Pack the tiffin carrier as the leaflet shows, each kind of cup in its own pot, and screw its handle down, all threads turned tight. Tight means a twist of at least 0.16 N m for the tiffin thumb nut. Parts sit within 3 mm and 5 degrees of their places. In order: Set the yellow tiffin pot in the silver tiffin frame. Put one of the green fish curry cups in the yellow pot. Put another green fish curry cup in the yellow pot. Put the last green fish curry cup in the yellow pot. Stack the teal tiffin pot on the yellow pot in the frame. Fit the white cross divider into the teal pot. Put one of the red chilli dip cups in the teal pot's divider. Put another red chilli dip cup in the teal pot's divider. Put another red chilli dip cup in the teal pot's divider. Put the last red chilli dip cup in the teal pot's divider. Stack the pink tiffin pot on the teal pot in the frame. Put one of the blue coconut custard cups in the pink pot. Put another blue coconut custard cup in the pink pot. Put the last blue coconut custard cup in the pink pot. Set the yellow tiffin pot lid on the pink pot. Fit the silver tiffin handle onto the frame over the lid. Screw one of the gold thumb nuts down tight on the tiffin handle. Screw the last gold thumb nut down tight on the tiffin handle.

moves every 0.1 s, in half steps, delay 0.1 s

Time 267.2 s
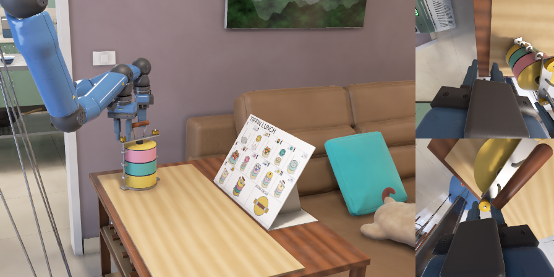C518 R429636656500600500598500481027e402595583 L439639710499600500522500402032e374596666

R500500500500598500500
R500500500500600500500
R500500500500602500500
R500500500500602502500
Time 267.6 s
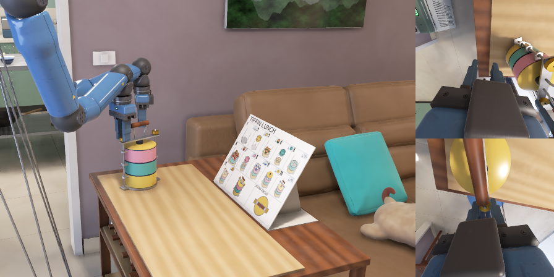C518 R429636656500600500558500418027e402595583 L439639710499600500522500402032e374596666

R500500500500602500500
R500500500500594500510
R500498500502558500505
R500498500500512500500
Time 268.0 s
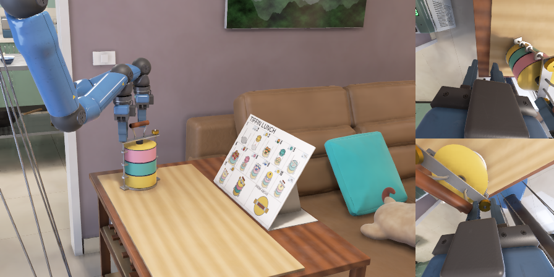C518 R429636656500600500498500400027e402595583 L439639710499600500522500402032e374596666

R500498500500460500500
R500500500500418500500
R500500498500402500500
R500500500500398500500
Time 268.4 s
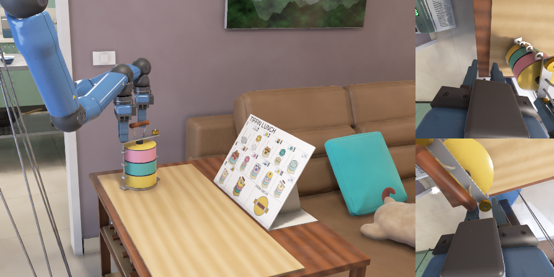C518 R429636656500600500546500411032e402595583 L439639710499600500522500402032e374596666

R500500500500398500500
R498500500500398500500
R498498500500400500500
R500500500500406500487
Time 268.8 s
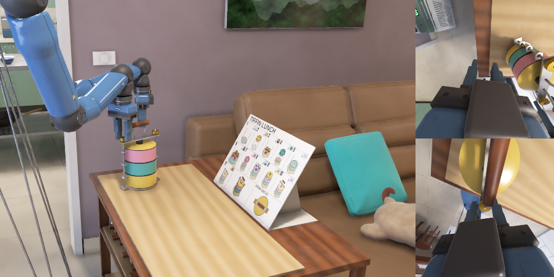C518 R429636656500600500597500477032e402595583 L439639710499600500522500402032e374596666

R500500500500442500500
R500500498500488500500
R500498498500540500500
R500498500500582500500
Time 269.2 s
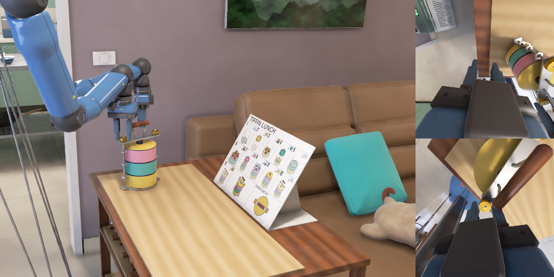C518 R429636656500600500596500472028e402595583 L439639711499600500522500402032e374596666

R500498500500598500500
R500498500500600500500
R500498500500602500500
R500498500500602500500
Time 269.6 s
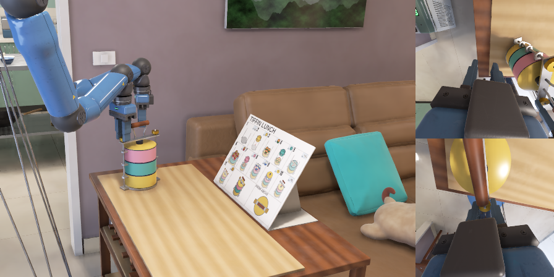C518 R429636656500600500550500413027e402595583 L439639710499600500522500402032e374596666

R500498500500602500500
R500498500500594500510
R500498500500558500505
R500498500500512500500
